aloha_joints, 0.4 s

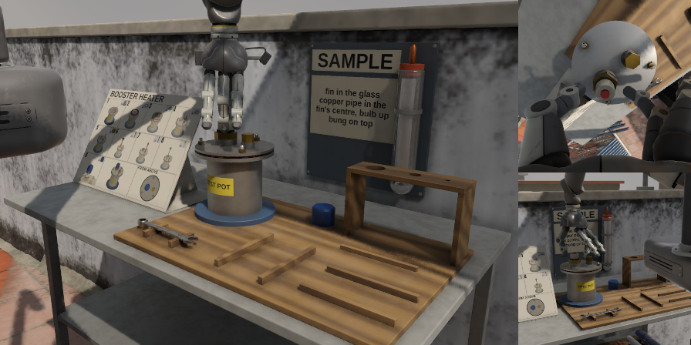R joints -54 56 -50 83 26 73 108, 643 251 228, 0 0 -100, -69 -73 0, 67, tips 0 -46 176, 30 122 159, 0 44 178, -30 121 160. Torso joints 905. Base. Camera -30 -565 385, 67 70 -26, 72 -69 0
[-0.944, 0.983, -0.870, 1.451, 0.446, 1.281, 1.882, 0.44, 0.000, -0.046, 0.176, 0.030, 0.122, 0.159, 0.000, 0.044, 0.178, -0.030, 0.121, 0.160, 0.905, 0.000, 0.000, 0.000]

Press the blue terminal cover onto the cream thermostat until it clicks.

[-0.949, 0.963, -0.880, 1.451, 0.425, 1.300, 1.881, 0.44, 0.000, -0.047, 0.176, 0.030, 0.124, 0.157, 0.000, 0.044, 0.178, -0.030, 0.124, 0.158, 0.905, 0.000, 0.000, 0.000]
